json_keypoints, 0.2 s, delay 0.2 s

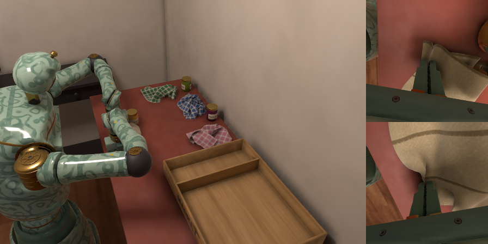R 393 -57 14, 1 -1 -100, 100 0 1, 2. L 406 114 13, 0 0 -100, 100 -1 0, 2. Base. Camera 308 -1020 906, 28 75 -60, 93 -35 -1
{"right": {"points": [391.9, -56.3, 133.7, 382.1, -57.0, 13.6, 403.9, -57.0, 13.8]}, "left": {"points": [406.1, 114.9, 133.3, 417.3, 114.4, 13.3, 395.2, 114.5, 13.2]}, "base": [0.0, 0.0, 0.000]}

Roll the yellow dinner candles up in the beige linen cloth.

{"right": {"points": [391.7, -56.9, 139.7, 381.3, -57.6, 19.6, 404.1, -57.6, 19.8]}, "left": {"points": [404.5, 114.9, 138.2, 414.4, 114.3, 18.2, 394.4, 114.5, 18.3]}, "base": [0.2, 0.0, 0.000]}
